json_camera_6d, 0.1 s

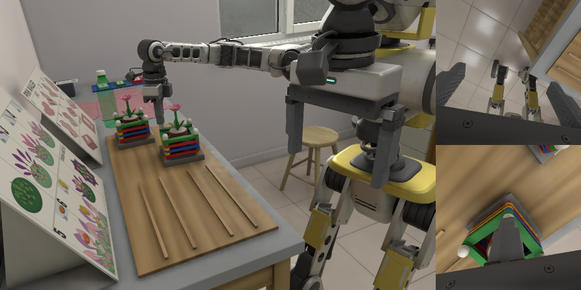R -178 -77 988, 4 90 43, 13 -44 89, 0. L 146 17 405, 7 90 43, -62 -30 72, 110. Base. Camera 1355, -7 -90 -43
{"right": {"position": [-0.178, -0.077, 0.988], "rotation": [-0.990, -0.018, 0.138, 0.132, -0.437, 0.890], "gripper": 0.000}, "left": {"position": [0.146, 0.017, 0.405], "rotation": [-0.780, 0.319, -0.539, -0.622, -0.302, 0.722], "gripper": 0.110}, "base": [0.000, 0.000, 0.000]}

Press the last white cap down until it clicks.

{"right": {"position": [-0.178, -0.068, 0.993], "rotation": [-0.989, 0.004, 0.149, 0.132, -0.439, 0.889], "gripper": 0.000}, "left": {"position": [0.142, 0.018, 0.406], "rotation": [-0.780, 0.322, -0.537, -0.622, -0.300, 0.723], "gripper": 0.110}, "base": [0.000, 0.000, 0.001]}
